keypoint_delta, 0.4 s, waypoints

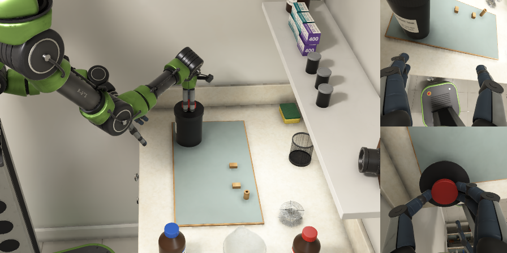R 2 1125 1452, 1 100 0, 0 0 -100, 41, tips 0 -29 144, 12 30 146, -12 29 145. L -158 1161 1341, 64 76 -7, 9 -16 -98, 126, tips 0 75 145, 12 -74 147, -12 -74 147. Base. Camera 1304, 0 65 76, 100 -1 0

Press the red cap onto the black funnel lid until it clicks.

R501517499497501484497501514t500535484i500470490m500470490 L502500501499501500499501500t500500500i500499500m500500500 B500500500
